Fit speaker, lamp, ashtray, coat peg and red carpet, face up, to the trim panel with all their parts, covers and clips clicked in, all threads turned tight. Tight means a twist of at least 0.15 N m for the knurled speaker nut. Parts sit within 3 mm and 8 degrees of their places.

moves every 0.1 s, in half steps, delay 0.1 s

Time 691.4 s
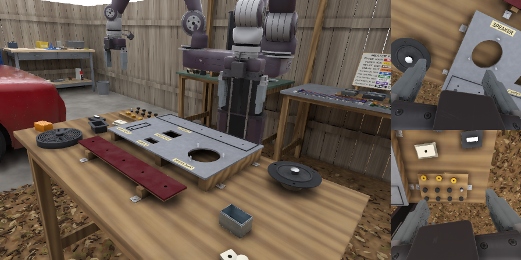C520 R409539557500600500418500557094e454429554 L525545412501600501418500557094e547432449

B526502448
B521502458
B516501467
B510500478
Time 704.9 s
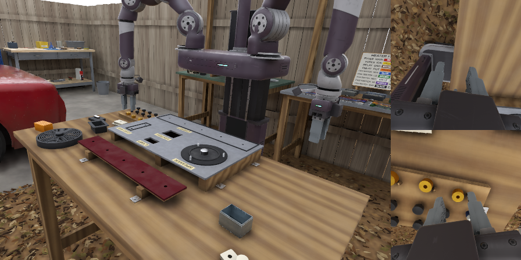C520 R420592561500600500407500536039e432466559 L600573434500600500427500432038e595446441

R497508503
R497518503
R497518503e501520503
R499512502e509514499 Le501500498
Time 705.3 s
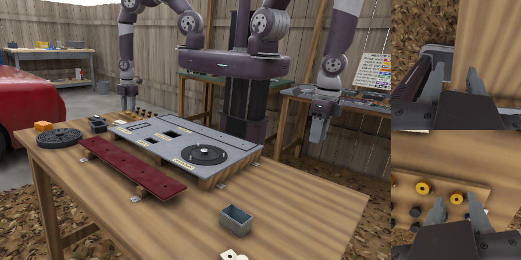C520 R420595561500600500407500536039e432469559 L600573434500600500427500432038e595446441

R500506500
R500504500500498500500
hold
R500502500
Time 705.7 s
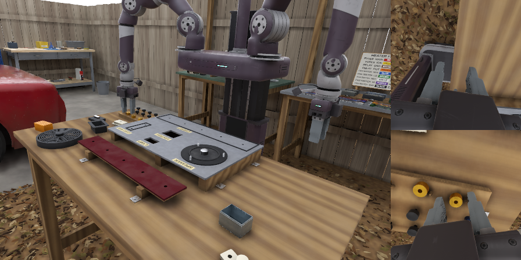C520 R420596561500600500406500535039e433470559 L600573434500600500427500432038e595446441

R500500500
hold
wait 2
R500498500500500500462
hold
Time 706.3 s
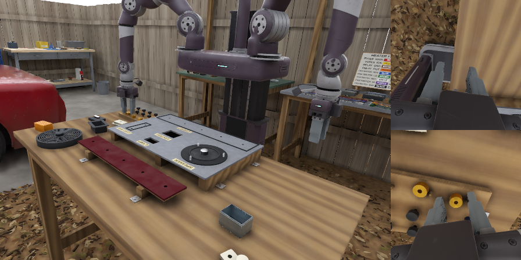C520 R420596561500600500406500535034e432470559 L600573434500600500427500432038e595446441

hold
hold
R502486501
R503464499
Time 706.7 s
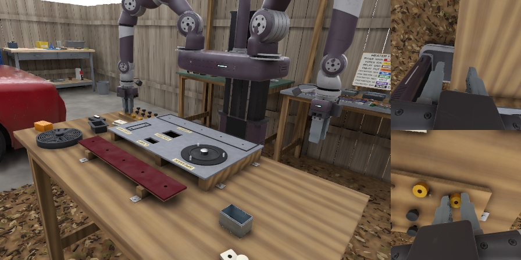C520 R420595561500600500406500535019e433469559 L600573434500600500427500432038e595446441

R511446487500492500500
R528438466500480500500
R544450449498470499500
R550472438499464497500
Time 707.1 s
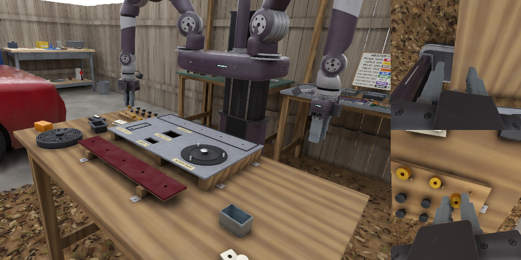C520 R425584555499600500403499523019e437458554 L600573434500600500427500432038e595446441

R551488436499460497500
R554496435500460500500
R554498435500460500500
R555498436500460500500
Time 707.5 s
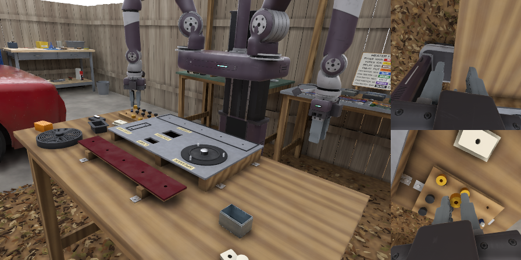C520 R436582542499600500400499495019e441455542 L600573434500600500427500432038e595446441

R555498436498460499500
R553498437498460499500
R554498435498460499500
R554498435498460499500
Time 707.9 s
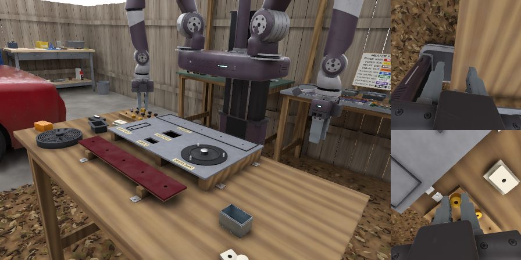C520 R447582528499600501406499467019e446455528 L600573433500600500427500432038e595446441

R554498435499460497500
R555496438499460497500
R552496439498460499500
R552498439498460499500
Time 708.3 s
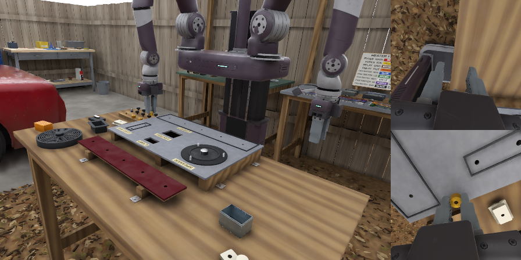C520 R458581514499600501419500441019e456454513 L600573433500600500427500432038e595446441

R553498437499460497500
R553498437499460497500
R553498437498460499500
R551498436498460499500
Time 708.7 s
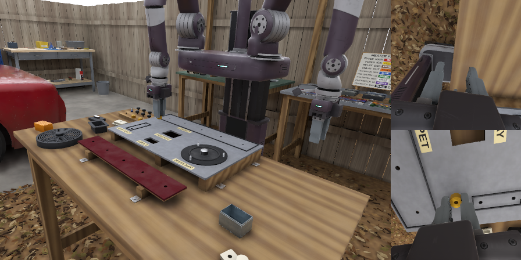C520 R469581501499600500439500420019e470454501 L600573433500600500427500432038e595446441

R553498437499460497500
R550496438499460497500e550498455
R548496437498460499500e550498451
R551498436498460499500
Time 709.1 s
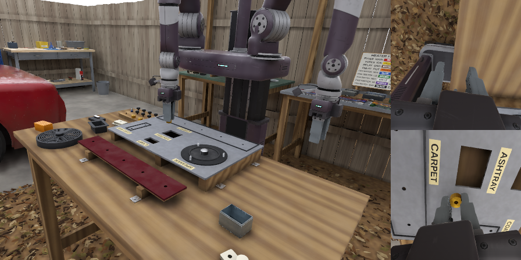C520 R481580487500600500465500406019e482453492 L600573433500600500427500432038e595446441

R550500438500462500500
R550498438500462500500
R553498437498460499500
R553498437498458499500
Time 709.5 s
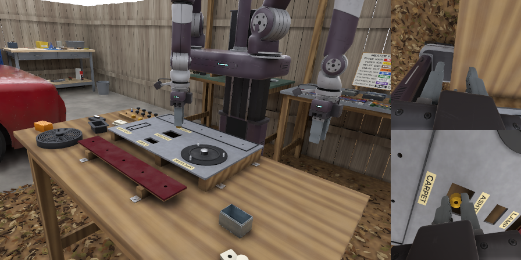C520 R492580474500600500493500400019e492454487 L600573433500600500427500432038e595446441

R553498437500460500500
R553496437501460498500
R552498439499462497500
R550500440498464499500
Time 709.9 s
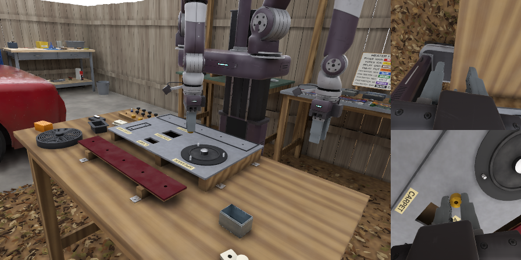C520 R503579460500600500521500402019e501456484 L600573433500600500427500432038e594446441

R541506450498468499500
R528514466498478499500
R516514482498488499500
R505506493
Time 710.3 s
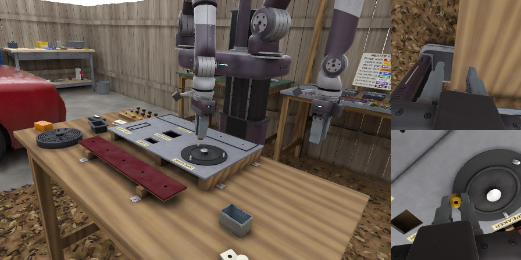C520 R510582452500600500538500407019e505461481 L600573433500600500427500432038e594446441

hold
hold
hold
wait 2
R499498504
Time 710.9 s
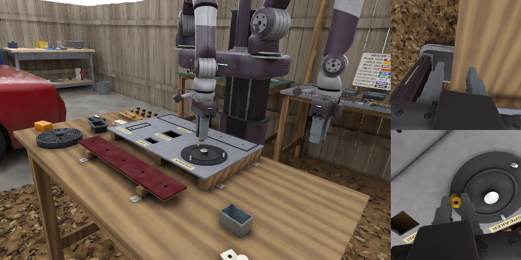C520 R510582452500600500538500408019e505461481 L600573433500600500427500432038e594446441

hold
hold
hold
R490502498
R483506493
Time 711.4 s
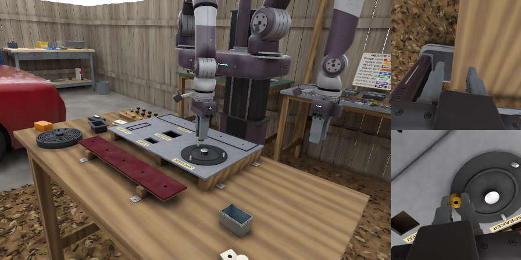C520 R510582452500600500538500408019e505461481 L600573433500600500427500432038e594446441

R487510495
R494512500
R497508501500500500500
R499502502
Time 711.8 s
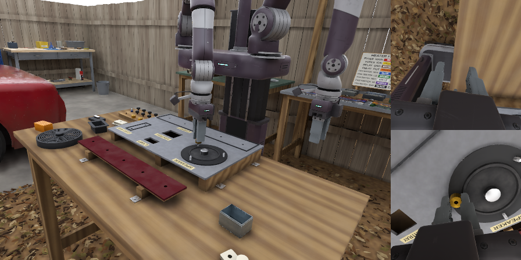C520 R508585451500600500538500408019e503464480 L600573433500600500427500432038e594446441

L499498502
hold
hold
R499506502
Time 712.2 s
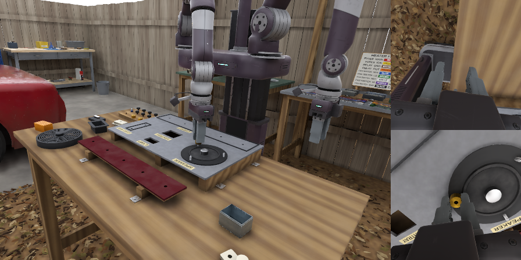C520 R508585451500600500538500408019e503464480 L600573433500600500427500432038e594446441

R499512502500506500500
R499508502500542500500
R499502502498582499500
R499502502498602499500
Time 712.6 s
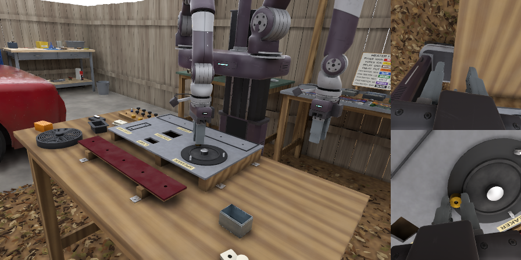C520 R508586451500600500510500401019e503465479 L600573433500600500427500432038e594446441

R499502502500606500500
R499502502500606500500
R499502502500606500500
R499500502500608500500
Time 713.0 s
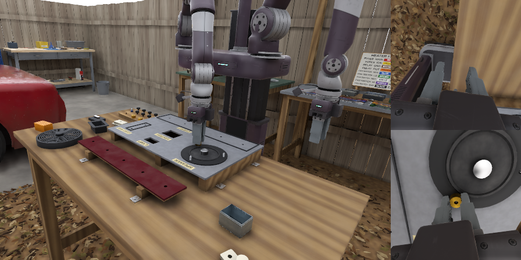C520 R508586451500600500438500422019e503465479 L600573433500600500427500432038e594446441

R499500502500606500500
R499500502500606500500
R499500502500606500500
R499500502500606500500
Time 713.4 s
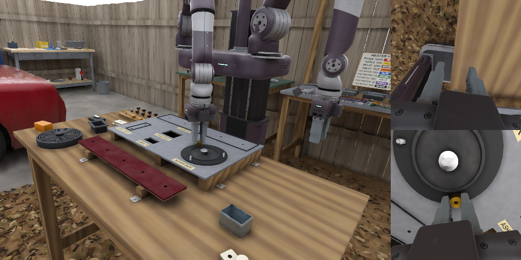C520 R508586451500600500401500487019e503465479 L600573433500600500427500432038e594446441

R499500502500606500500
R499500502500606500500
R499500502500606500500
R499500502499606502500
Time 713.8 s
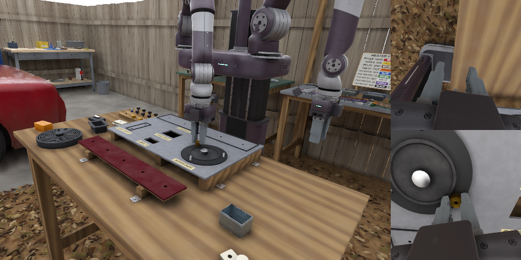C520 R508586451500600500420500560019e503465479 L600573433500600500427500432038e594446441

R499500502499606502500
R499500502500604500500
R499500502500604500500
R499500502500606500500
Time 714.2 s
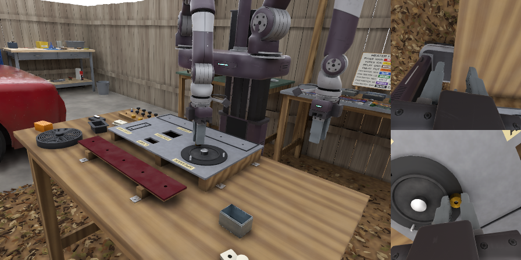C520 R508586451500600500484500599019e504465479 L600573433500600500427500432038e594446441

R499500502500606500500
R499498502500606500500
R499498502500604500500
R499498502499606502500
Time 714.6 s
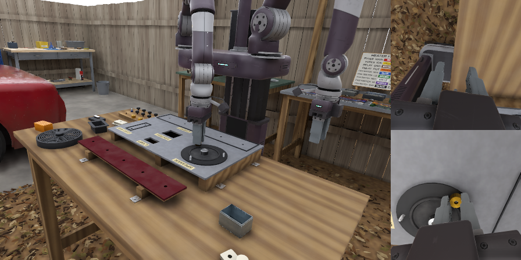C520 R508586451500600501558499581019e503465479 L600573433500600500427500432038e594446441

R499498502499598502500
R499498502500564500500
hold
hold
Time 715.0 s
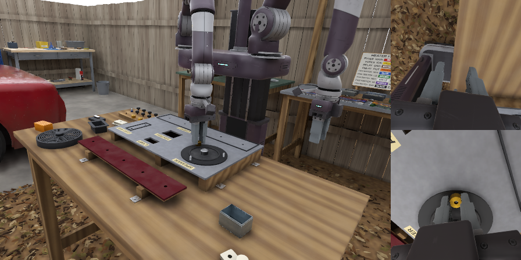C520 R508586451500600501589500546019e503465479 L600573433500600500427500432038e594446441

hold
R499498502500500500511
hold
hold
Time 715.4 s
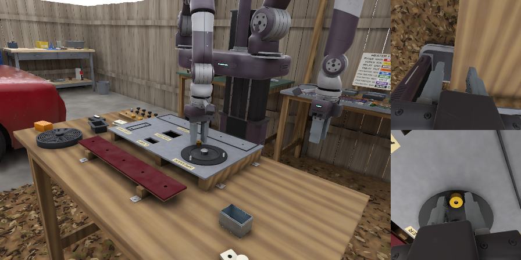C520 R508586451500600501589500546030e503465479 L600573433500600500427500432038e594446441

hold
R499500502498476499500
R499500502498436499500
R499500502500406500500
R499500502500394500500
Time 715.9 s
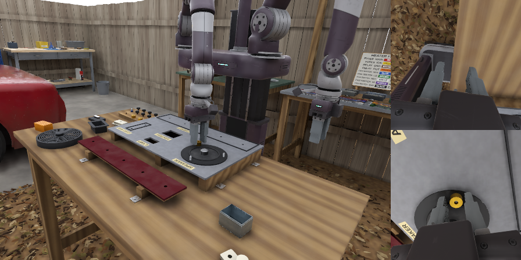C520 R508586451500600500571500570030e504465479 L600573433500600500427500432038e594446441

R499500502500392500500
R499498504500394500500
R499498502500392500500
R499500502500394500500
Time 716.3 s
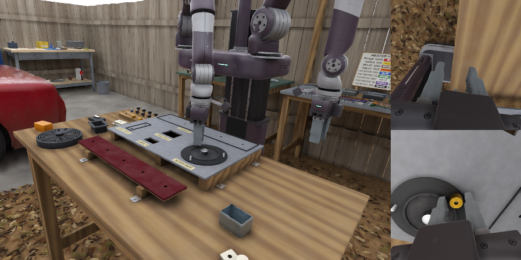C520 R508586451500600500500500600030e504465479 L600573433500600500427500432038e594446441

R499500502500394500500
R499500502500394500500
R499500502500394500500
R499500502500392500500
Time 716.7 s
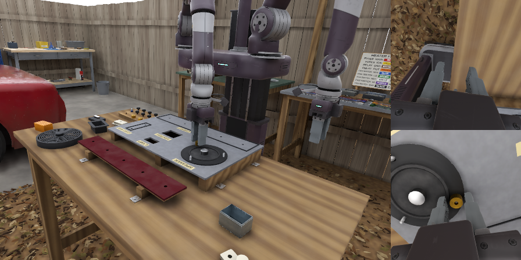C520 R508587451500600500430500571030e504465479 L600573433500600500427500432038e594446441

R499498502502392501500
R499498504502394501500
R499500502501392498500
R499500502501392498500
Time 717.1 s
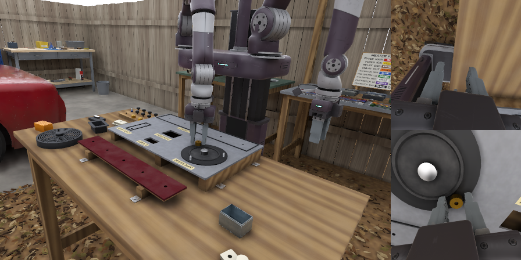C520 R508587451499600500401499510030e504465479 L600573433500600500427500432038e594446441

R499500502500392500500
R499500504500394500500
R499500504500394500500
R499500502500392500500
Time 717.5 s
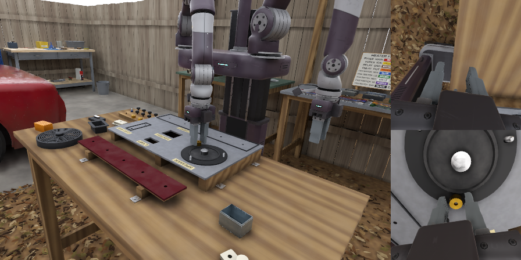C520 R507587451500600500429500430030e503465479 L600573433500600500427500432038e594446441

R501500503500392500500
R501500503500394500500
R499500502500392500500
R499498502500392500500
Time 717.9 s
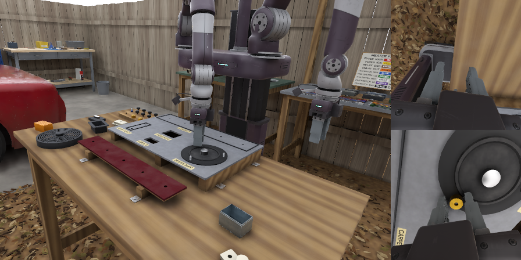C520 R508587451500600500499500400030e504466479 L600573433500600500427500432038e594446441

R499498502500392500500
R499500502500394500500
R499500502501394498500
R499500502501392498500
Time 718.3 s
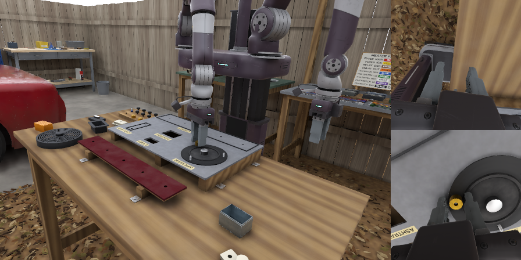C520 R508587451500600500570501429030e504466478 L600573433500600500427500432038e594446441

R497498501498416499500
R499498502498458499500
hold
hold
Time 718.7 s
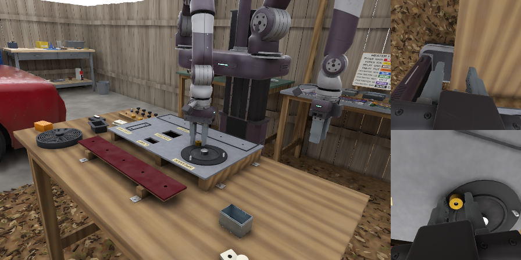C520 R508587451500600500595500470030e504466478 L600573433500600500427500432038e594446441

hold
R499500502500500500471
hold
R499498502
hold
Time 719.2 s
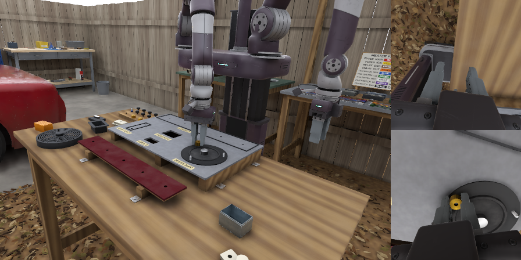C520 R508587451500600500595500470019e504466478 L600573433500600500427500432038e594446441

R499498502500524500500
R499498502500566500500
R499498502500596500500
R499498502500604500500
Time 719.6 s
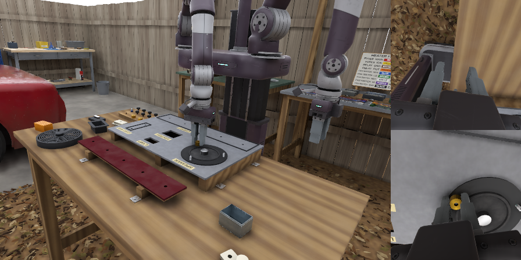C520 R508587451500600500582500442019e503466478 L600573433500600500427500432038e594446441

R499498502500606500500
R499498502500606500500
R499498502500608500500
R499498502500606500500
